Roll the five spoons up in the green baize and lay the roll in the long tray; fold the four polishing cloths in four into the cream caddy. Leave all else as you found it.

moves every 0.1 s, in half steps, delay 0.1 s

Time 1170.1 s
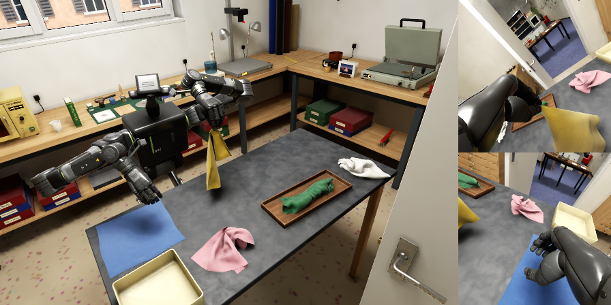C533 R416672455528594520558500419034t515523624i521571626m504571626r487572622l472573609e314653460 L477622493520594473444534576000t515457624i521446627m505458623r487453622l472452609e509617572

hold
hold
hold
hold
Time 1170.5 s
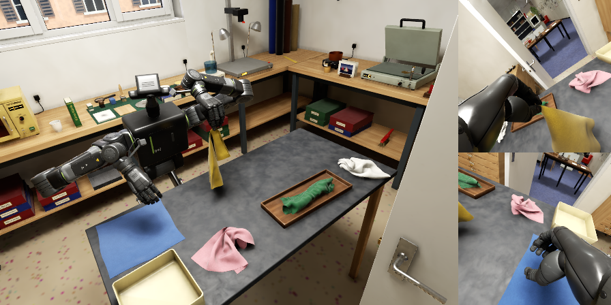C533 R416672455528594520558500419034t515523624i521571626m504571626r487572622l472573609e314653460 L477622493520594473444534576000t515457624i521446627m505458623r487453622l472452609e509617572

hold
hold
hold
hold
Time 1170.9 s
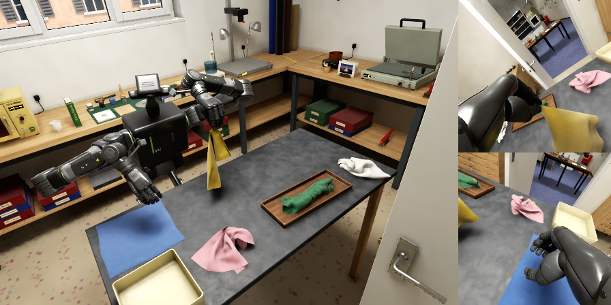C533 R416672455528594520558500419034t515523624i521571626m504571626r487572622l472573609e314653460 L477622493520594473444534576000t515457624i521446627m505458623r487453622l472452609e509617572

hold
hold
hold
hold
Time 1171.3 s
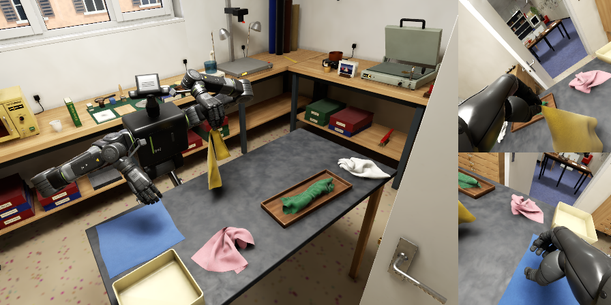C533 R416672455528594520558500419034t515523624i521571626m504571626r487572622l472573609e314653460 L477622493520594473444534576000t515457624i521446627m505458623r487453622l472452609e509617572

hold
hold
hold
hold
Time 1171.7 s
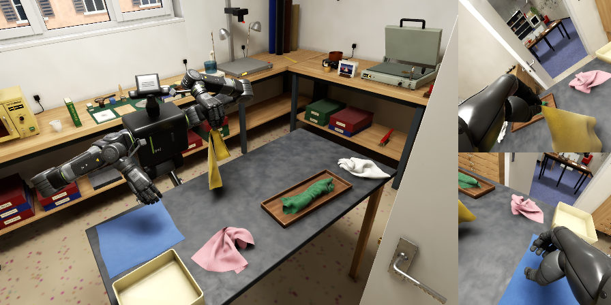C533 R416672455528594520558500419034t515523624i521571626m504571626r487572622l472573609e314653460 L477622493520594473444534576000t515457624i521446627m505458623r487453622l472452609e509617572

hold
hold
hold
hold
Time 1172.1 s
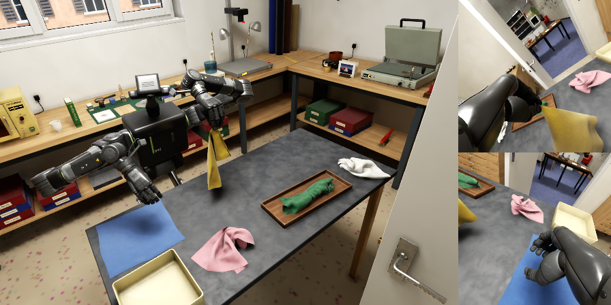C533 R416672455528594520558500419034t515523624i521571626m504571626r487572622l472573609e314653460 L477622493520594473444534576000t515457624i521446627m505458623r487453622l472452609e509617572

hold
hold
hold
hold
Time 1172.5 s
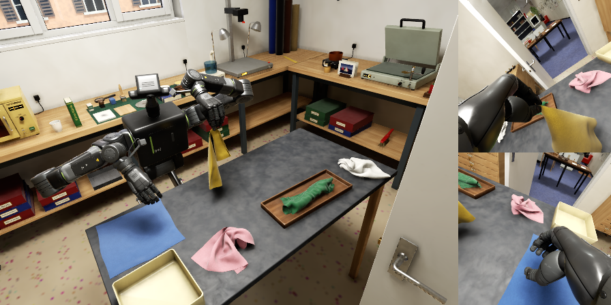C533 R416672455528594520558500419034t515523624i521571626m504571626r487572622l472573609e314653460 L477622493520594473444534576000t515457624i521446627m505458623r487453622l472452609e509617572

hold
hold
hold
hold
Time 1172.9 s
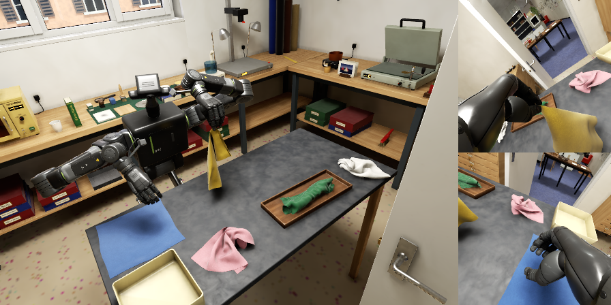C533 R416672455528594520558500419034t515523624i521571626m504571626r487572622l472573609e314653460 L477622493520594473444534576000t515457624i521446627m505458623r487453622l472452609e509617572

hold
hold
hold
hold
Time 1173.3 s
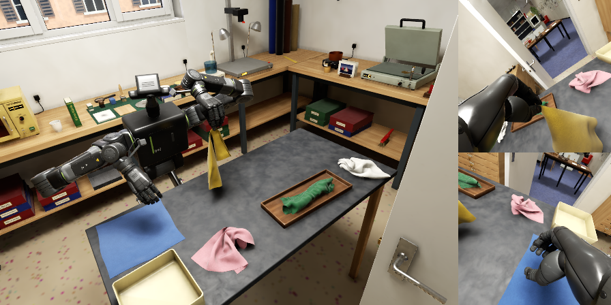C533 R416672455528594520558500419034t515523624i521571626m504571626r487572622l472573609e314653460 L477622493520594473444534576000t515457624i521446627m505458623r487453622l472452609e509617572

hold
hold
hold
hold
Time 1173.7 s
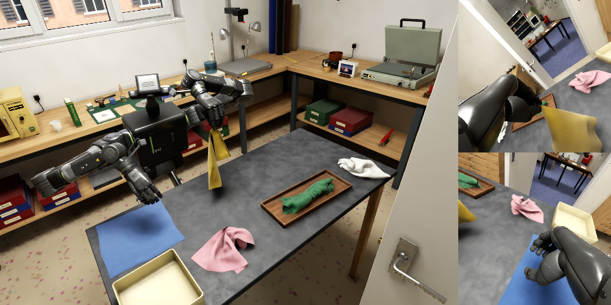C533 R416672455528594520558500419034t515523624i521571626m504571626r487572622l472573609e314653460 L477622493520594473444534576000t515457624i521446627m505458623r487453622l472452609e509617572

hold
hold
hold
hold
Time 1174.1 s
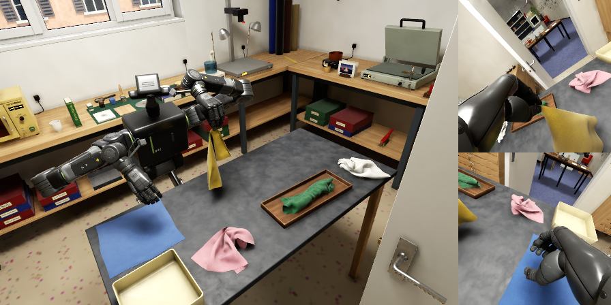C533 R416672455528594520558500419034t515523624i521571626m504571626r487572622l472573609e314653460 L477622493520594473444534576000t515457624i521446627m505458623r487453622l472452609e509617572

hold
hold
hold
hold
hold
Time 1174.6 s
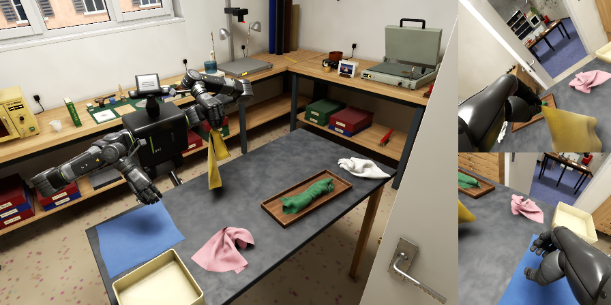C533 R416672455528594520558500419034t515523624i521571626m504571626r487572622l472573609e314653460 L477622493520594473444534576000t515457624i521446627m505458623r487453622l472452609e509617572

hold
hold
hold
hold
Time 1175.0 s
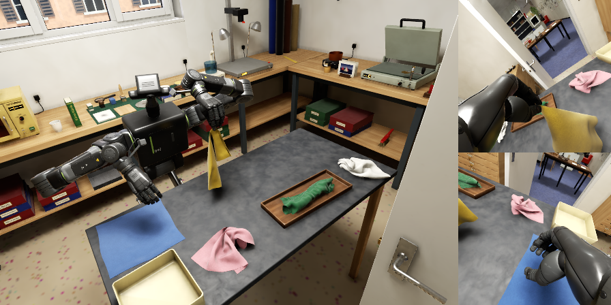C533 R416672455528594520558500419034t515523624i521571626m504571626r487572622l472573609e314653460 L477622493520594473444534576000t515457624i521446627m505458623r487453622l472452609e509617572

hold
hold
hold
hold
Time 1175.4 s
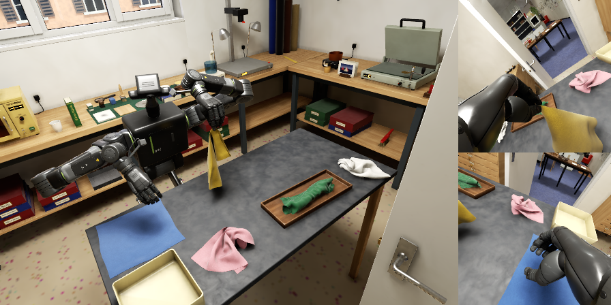C533 R416672455528594520558500419034t515523624i521571626m504571626r487572622l472573609e314653460 L477622493520594473444534576000t515457624i521446627m505458623r487453622l472452609e509617572

hold
R506498502503498497500t500499500i500501500m500501500r500501500l501501500
R513498500504494495500t500496500i500504500m500504500r500504500l501504500
R524498498508488490500
R535498498512484485500l500503500
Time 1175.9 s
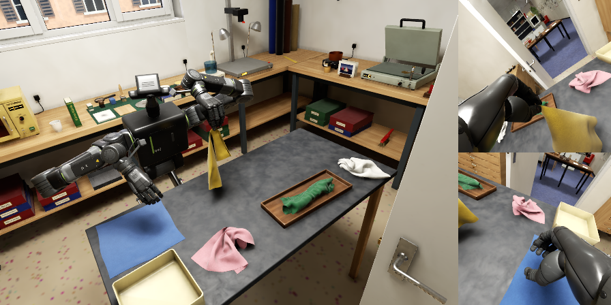C533 R417672455529593522560500420036t515522624i521572626m504572626r487573622l473575609e314653460 L477622493520594473444534576000t515457624i521446627m505458623r487453622l472452609e509617572

R543498499515480482500
R549500499518478481500
R552500498520478480500
R555500497521476478500
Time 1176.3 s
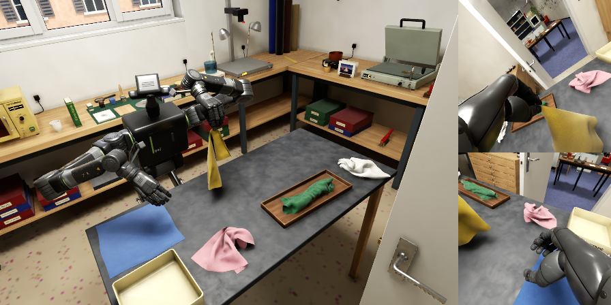C533 R427672455536586537571501430041t514519624i521575626m504575626r487576622l473577609e318657458 L477622493520594473444534576000t515457624i521446627m505458623r487453622l472452609e509617572

R553500494520476480500e533520487
R553500496522478481500
R554500499523478483500
R555502501523478483500
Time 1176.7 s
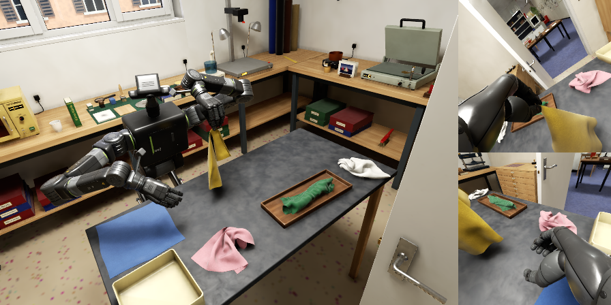C533 R438672454539574555581500442041t515519624i521575626m504575626r487576622l473577609e326662455 L477622493520594473444534576000t515457624i521446627m505458623r487453622l472452609e509617572

R555504506522480487500
R555506512519482488500
R557506519519484490500
R557508524519484490500
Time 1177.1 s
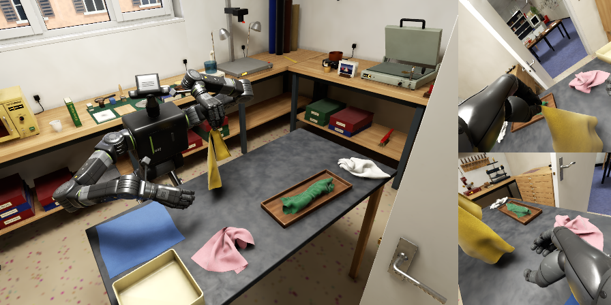C533 R447672455537563569588500453041t515519624i521575626m504575626r487576622l473577609e335666453 L477622493520594473444534576000t515457624i521446627m505458623r487453622l472452609e509617572

R557510526518484492500
R555510525515486493500e562522500
R552510526515488493500e557518502
R546508526513490494500
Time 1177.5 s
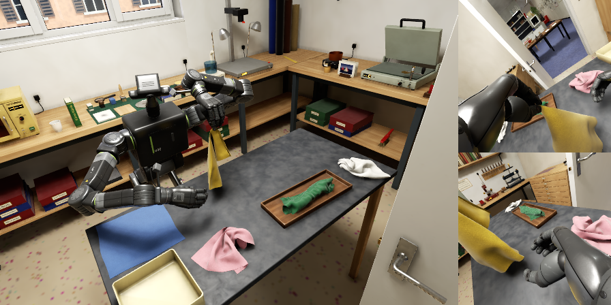C533 R458674460532551580593500463041t515519624i521575626m504575626r487576622l473577609e348672452 L477622493520594473444534576000t515457624i521446627m505458623r487453622l472452609e509617572

R534510528510492495500
R525508529507494498500
R515508529
R508508529
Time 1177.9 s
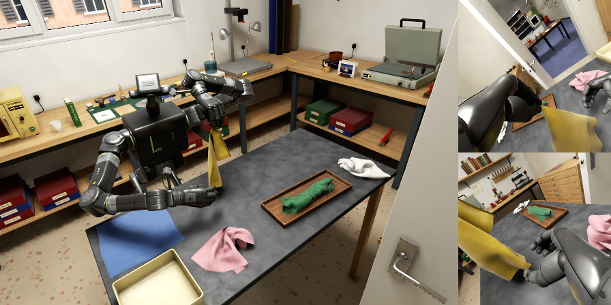C533 R466676465528544585595500469041t514519624i521575626m504575626r487576622l473577609e356675453 L477622493520594473444534576000t515457624i521446627m505458623r487453622l472452609e509617572

R504508529
R507508528
R505508526
R504506523
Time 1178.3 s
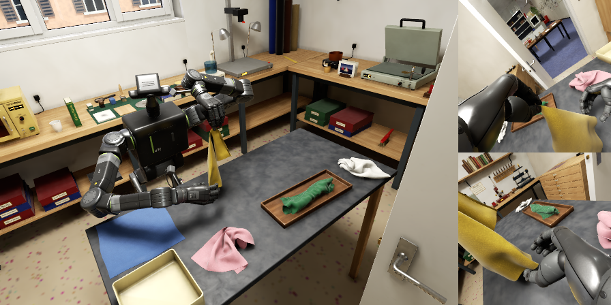C533 R468678470528544586595500469041t515519624i521575626m504575626r487576622l473577609e357677453 L477622493520594473444534576000t515457624i521446627m505458623r487453622l472452609e509617572

R502502518
R502500511
hold
hold
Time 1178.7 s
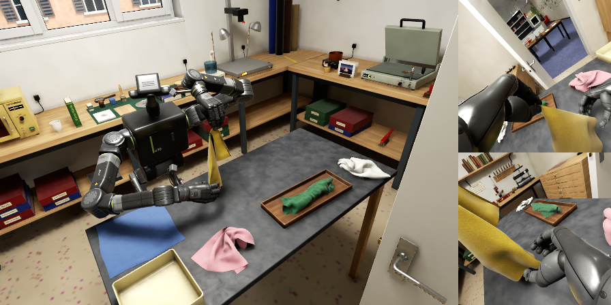C533 R469679474528544585595500469041t515519624i521575626m504575626r487576622l473577609e357677453 L477622493520594473444534576000t515457624i521446627m505458623r487453622l472452609e509617572

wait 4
R497498501
hold
hold
hold
R500500504
R500500506
R502500507
R500500506
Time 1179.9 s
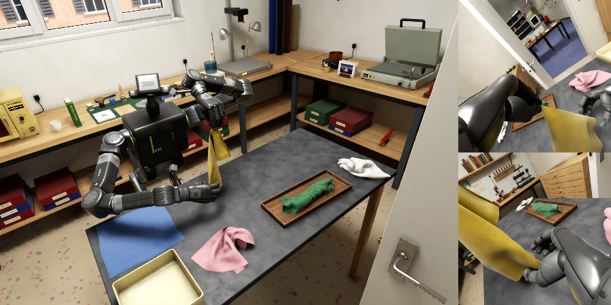C533 R469679474528544585595500469041t515519624i521575626m504575626r487576622l473577609e357678453 L477622493520594473444534576000t515457624i521446627m505458623r487453622l472452609e509617572

hold
hold
R499498502
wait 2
Rt500506500i500494500m500494500r500495500l500495500
hold
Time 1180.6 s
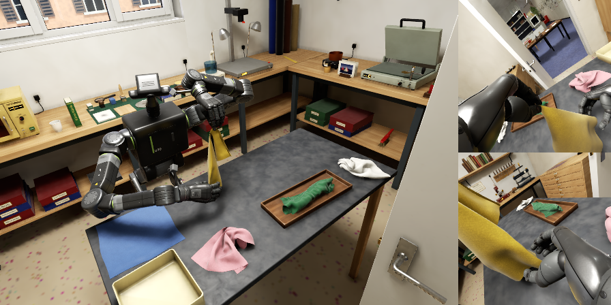C533 R469680475528544585595500469041t515519624i521575626m504575626r487576622l473577609e357678453 L477622493520594473444534576000t515457624i521446627m505458623r487453622l472452609e509617572

Ri500494500m500494500r500495500l500495500
Rt500505500i500494500m500494500r500495500l500495500
Rt500504500i500494500m500494500r500495500l500495500
Rt500504500i500494500m500494500r500495500l500495500
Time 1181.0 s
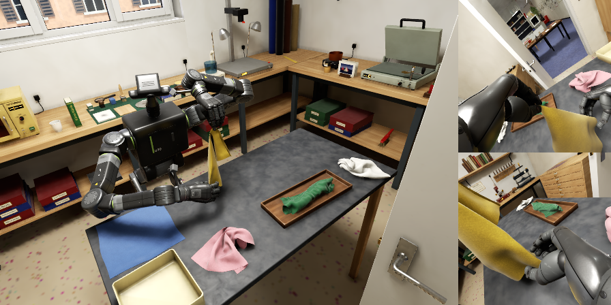C533 R469680475528544585595500469028t515525624i521568626m504568626r487570622l472572609e357678453 L477622493520594473444534576000t515457624i521446627m505458623r487453622l472452609e509617572

Rt500504500i500494500m500494500r500495500l500495500
Rt500504500i500494500m500494500r500495500l500495500
Rt500504500i500494500m500494500r500495500l500495500
Rt500505500i500494500m500494500r500494500l500495500
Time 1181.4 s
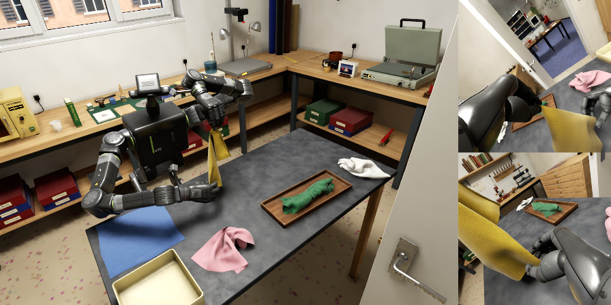C533 R469680475528544585595500469016t515530624i521561626m504561626r487563622l472565609e357678453 L477622493520594473444534576000t515457624i521446627m505458623r487453622l472452609e509617572

Rt500505500i500494500m500494500r500494500l500495500
Rt500505500i500493499m500494499r500494500l500495500
Rt500505500i500493499m500493499r500494500l500495500
Rt500505500i500494499m500494500r500494500l500495500
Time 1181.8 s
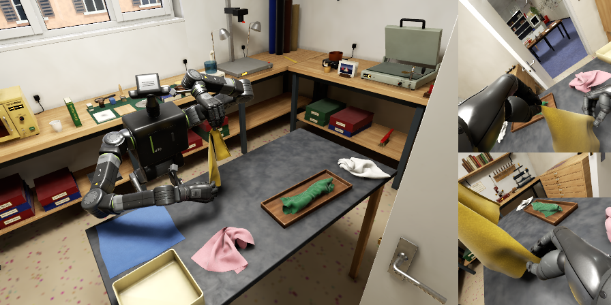C533 R469680475528544585595500469003t515535625i521553626m504553626r487556622l472559609e357678453 L477622493520594473444534576000t515457624i521446627m505458623r487453622l472452609e509617572

Rt500506500i500495499m500495500r500494500l500495500
Rt500508499r500494500l500495500
Rt501517495i498491497m501494497l501494500
Rt503530487i497484493m502489494
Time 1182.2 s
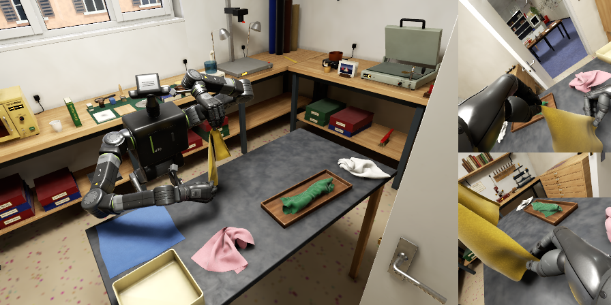C533 R469680475528544585595500469000t515536626i522550626m503551627r487548622l472552609e357678453 L477622493520594473444534576000t515457624i521446627m505458623r487453622l472452609e509617572

Rt505540479i497478489m502486492
hold
hold
hold
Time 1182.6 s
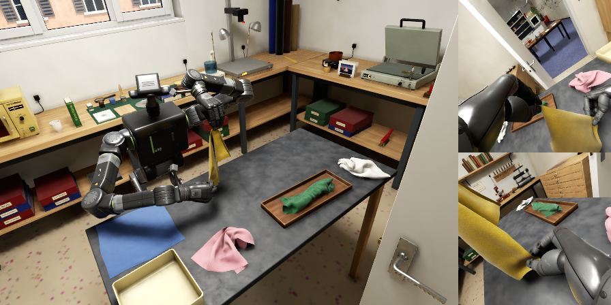C533 R469680475528544585595500469000t516539625i521551626m503548626r487547622l473548609e357678453 L477622493520594473444534576000t515457624i521446627m505458623r487453622l472452609e509617572

hold
hold
hold
hold
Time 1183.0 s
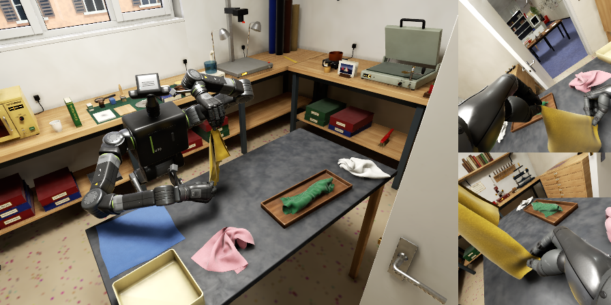C533 R469680475528544585595500469000t515539625i521551626m503548626r487547622l473548609e357678453 L477622493520594473444534576000t515457624i521446627m505458623r487453622l472452609e509617572

hold
hold
R496494500498502499500
R490490498496504500500 L500500504502500501500
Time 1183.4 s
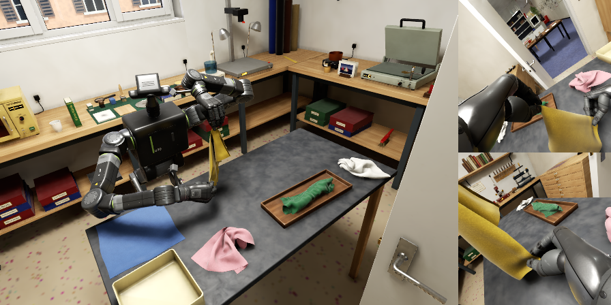C533 R469680475528544585595500469000t515539625i521551626m503548626r487547622l473548609e357678453 L477622493520594473444534576000t515457624i521446627m505458623r487453622l472452609e509617572

R478484496490508503500 L502502507
R471478493485512505500 L503504510504500501500
R463474490480514507500 L503506510504500501500
R459470489478516509500 L505508510505500504500e503498514
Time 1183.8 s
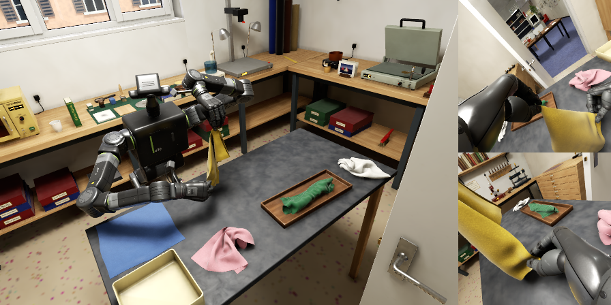C533 R465678473531549581593500464000t515539625i521551626m503548626r487547622l473548609e352674452 L478623494519595474444532576000t515457624i521446627m505458623r487453622l472452609e510617573

R456468488477518510500e449442494 L507510511505500504500e503494520
R456466488479518511500e452442497 L506508513505500504500e503494520
R457468490479518511500 L503510514505500504500e505500515
R458472493478516513500 L503516514507500505500
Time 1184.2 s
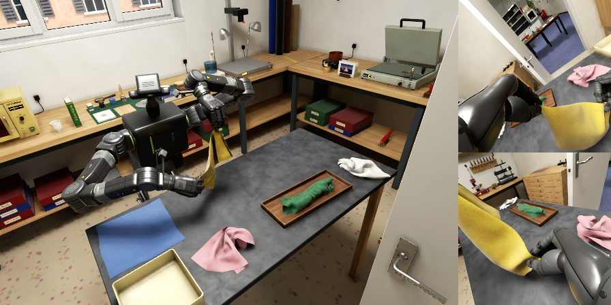C533 R456672470537564567588500452000t516539625i521551626m503548626r487547622l473548609e340661451 L479625496517596478443528577000t515457624i521446627m505458623r487453622l472452609e510616577

R460474498475516514500 L505522515507500505500
R463476501475516516500 L505528515507500505500
R464478506474516518500 L504534517506500507500
R463480507475516521500t504536481 L502536518506500507500
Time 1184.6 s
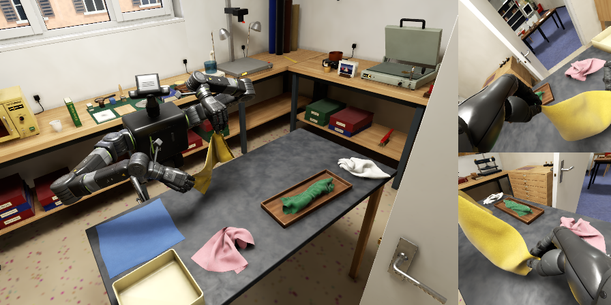C533 R449668469537576554583500444000t516539625i521551626m503548626r487547622l473548609e336655452 L480629498514597482443523579000t515457624i521446627m505458623r487453622l472452609e512618578

R464482510475516521500 L502538518509500505500
R466482511475516521500 L503540516509500505500
R470484510475516521500 L501542515509500505500
R472486511477514521500 L501542515509500505500
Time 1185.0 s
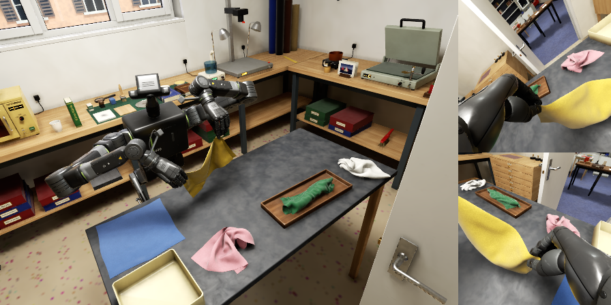C533 R441665469530589534575500434000t516539625i521551626m503548626r487547622l473548609e335645453 L480639502509599487442516580000t515457624i521446627m505458623r487453622l472452609e515623579

R479490511480514520500 L501544513507500505500e511518511
R482492513480512518500 L501546513506500507500e510518512
R486494514480512518500 L500548513508500507500
R488496515481512521500 L500550513509500505500
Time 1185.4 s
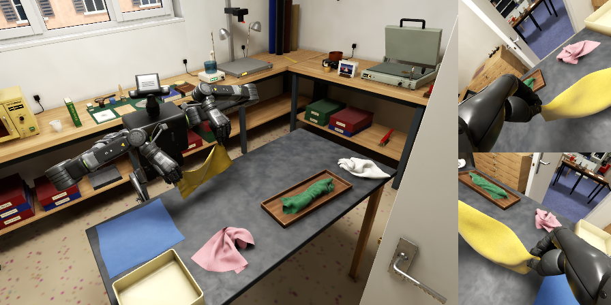C533 R437664470521596520569500427000t516540625i521551626m503548626r487547622l473548609e338640453 L480647504506599492441511580000t515457624i521446627m505458623r487453622l472452609e516626581

R491496514483512522500e540458507 L500550511509500505500
R491496514484510520500e540460508 L500548511507500505500
R489496511485510518500e531466508 L498544510507500505500
R489496511487510517500e531470508 L498538510505500504500
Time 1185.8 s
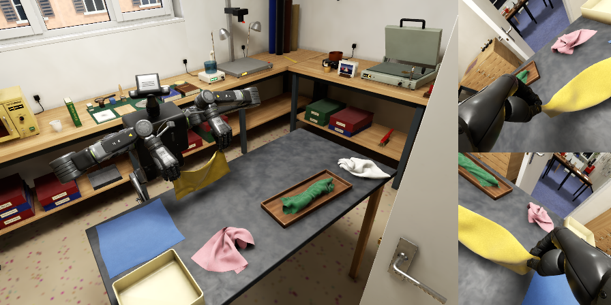C533 R435664472508600506562500422000t516540625i521551626m503548626r487547622l473548609e346631455 L480658506502600498441503581000t515457624i521446627m505458623r487453622l472452609e519631582

R493498508491506514500 L499526508505500504500
R496496505495504509500 L498514506
R497500503 L497508503
hold
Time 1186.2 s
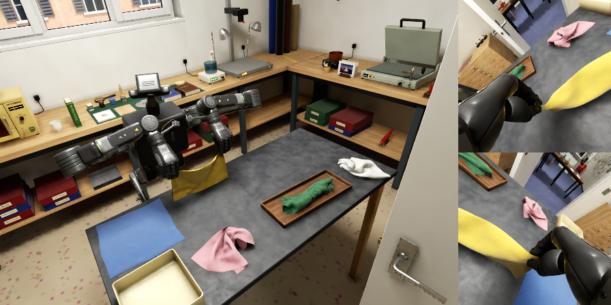C533 R433663473500600500559500419000t516540625i521551626m503548626r487547622l473548609e349628456 L480663508500600500441500581000t515457624i521446627m505458623r487453622l472452609e519633583

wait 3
L499498502
hold
L498498499
hold
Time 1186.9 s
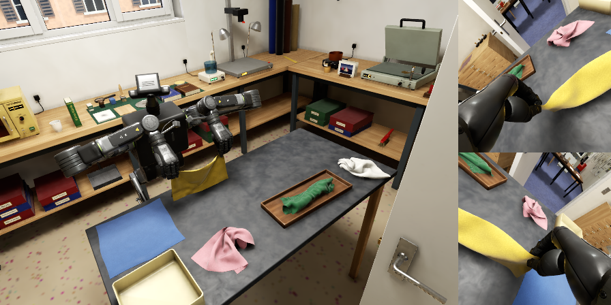C533 R433664473500600501559501419000t516540625i521552626m503548626r487547622l473548609e350628456 L480663508500600501441500581000t515457624i521446627m505458623r487453622l472452609e519633583

hold
hold
hold
hold
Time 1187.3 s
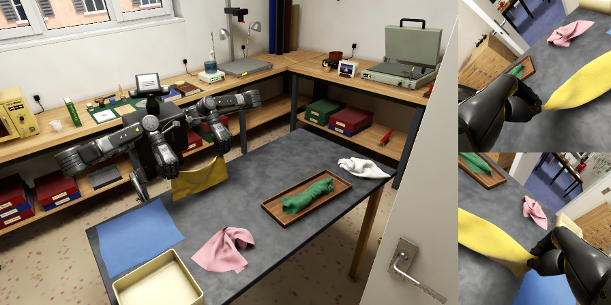C533 R433664473500600501559501419000t516540625i521552626m503548626r487547622l473548609e350628456 L480663507500600501441500581000t515457624i521446627m505458623r487453622l472452609e519633582

hold
R496498505 L496500505
R493500508 L495502509
R489504513 L492504514
R487510512 L492508516
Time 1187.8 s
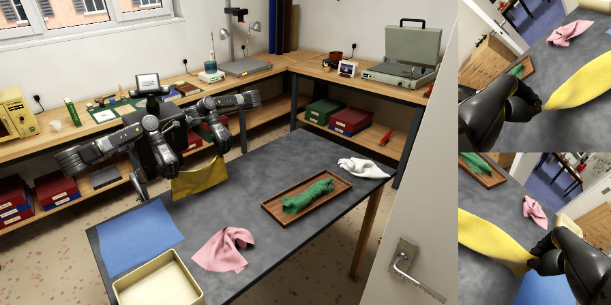C533 R433664474500600501559501419000t516540625i521552626m503548626r487547622l473548609e349628456 L480664508500600501441500581000t515457624i521446627m505458623r487453622l472452609e520634583

R491514507 L494514511
R496516499 L499516502
R506520489 L508520490502500501500
R514524480501500503500 L516524480503500503500
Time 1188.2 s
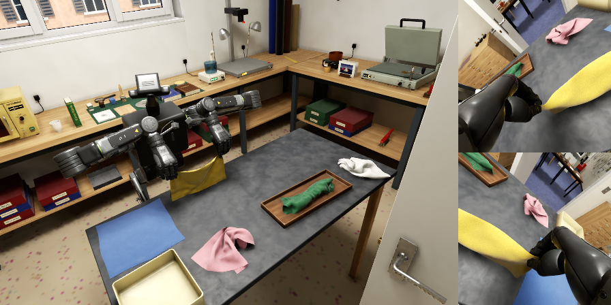C533 R431667475500600500559500419000t516540625i521552626m503548626r487547622l473548609e349630455 L479667509500600501441500581000t515457624i521446627m505458623r487453622l472452609e520635583

R521528474505500504500 L521528474505500504500
R521530472509500505500 L522530470507500505500
R522534470509500505500 L522534470509500505500
R523536468510500508500 L522536470510500508500
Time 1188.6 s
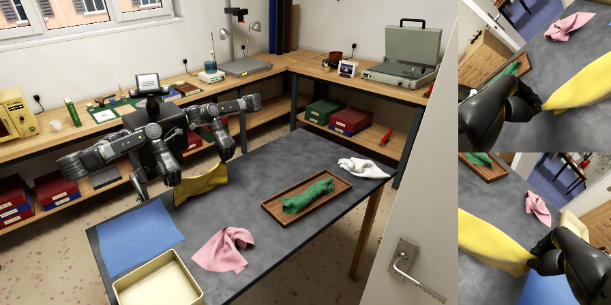C533 R435672470497600504559505419000t516540625i521552626m503548626r487547622l473548609e350633454 L483672505497600504441495581000t515457624i521446627m505458623r487453622l472452609e520638582

R523536468510500508500 L522534470510500508500
R523534468510500508500 L522534470510500508500
R522534470511500506500e518518496 L522536470510500508500
R522536470511500506500e518514496 L523536468510500508500e497514480
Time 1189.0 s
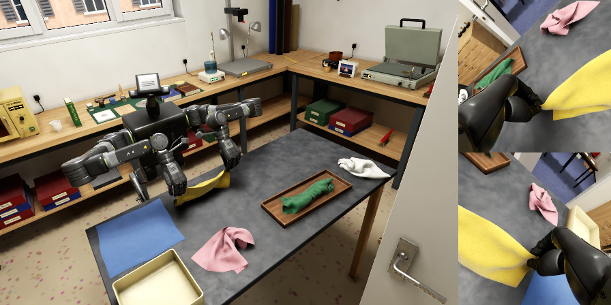C533 R440680463491599512558515420000t516540625i521552626m503548626r487547622l473548609e355638452 L488680498491599512442485580000t515457624i521445627m505458623r487453622l472452609e520644577

R522536470511500506500 L523536468510500508500
R523534468510500508500 L522534470511500506500
R522534470510500508500 L522536470510500508500
R522534470510502508500 L522534470510500508500
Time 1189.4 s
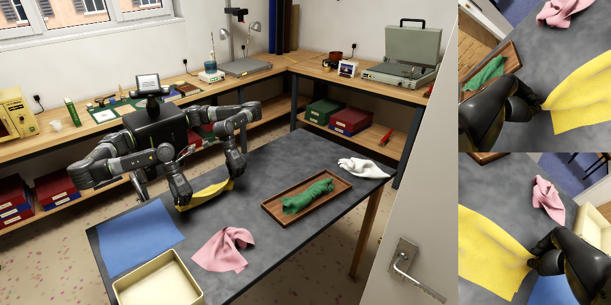C533 R444687458487597518557523421000t516540625i521552626m503548626r487547622l473548609e358641452 L492687492486597519443477579000t515457624i521445627m505458623r487453622l472452609e520645573

R519532471511502506500 L521532472508500507500
R519528473509500505500 L521528474509500505500
R517524477507500505500 L517524477507500505500
R517520478507500505500 L514520480507500505500
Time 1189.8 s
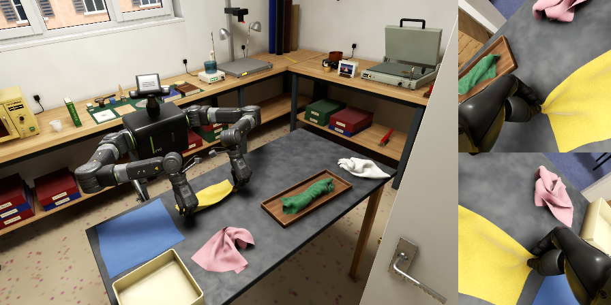C533 R448694452482595525556531423000t516540625i521552626m503548626r487547622l473548609e363645452 L496694487482595525444469577000t515457624i521445627m505457623r487453622l472452609e518649568

R513516482507500505500 L513514483505500504500
R509512486505500504500 L509512486505500504500
R505508491 L508508490
R504504495502500501500 L504504495502500501500
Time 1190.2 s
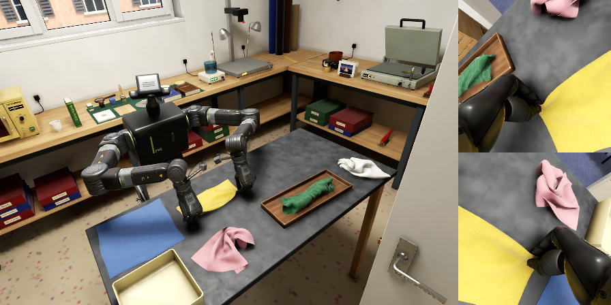C533 R451697448479593530554537425000t516540625i521552626m503548626r487547622l473548609e368647452 L499697483478593530445463575000t515457624i521445627m505457623r487453622l472452609e517651564

hold
R500498500500500500500
hold
hold
Rt503531484i498480491m502492495r500502500l499502500 Lt504470484i498520491m499503498r500498500l499498500
